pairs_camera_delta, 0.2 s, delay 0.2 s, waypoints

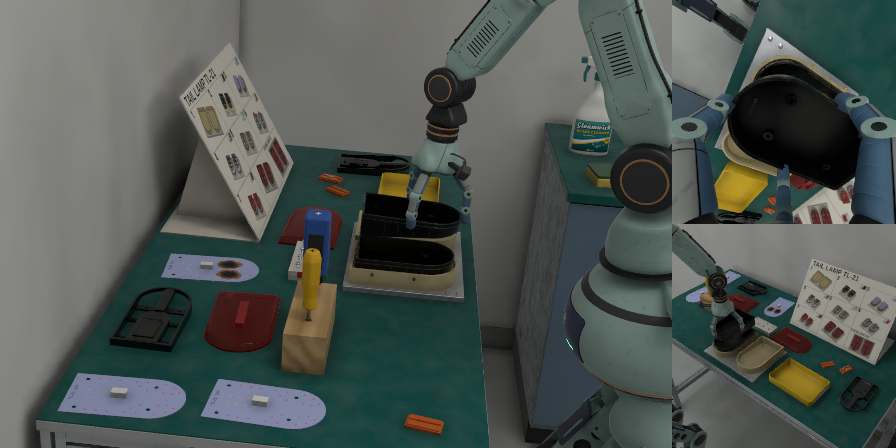R 180 -24 1880, -11 91 40, -99 -13 2, 122, tips 0 -68 148, 61 34 147, -60 33 147. Base. Camera 871, 6 -91 -40

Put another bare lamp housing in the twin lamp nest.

position x=+4 y=-38 z=+89 rotation rx=+0.0 ry=+1.2 rz=-0.7 grip=-14 thumb thumb_x=+0 thumb_y=+44 thumb_z=-3 index index_x=-62 index_y=-33 index_z=-14 middle middle_x=+62 middle_y=-30 middle_z=-15 | base forward=+0 left=+0 turn_left=+0.0
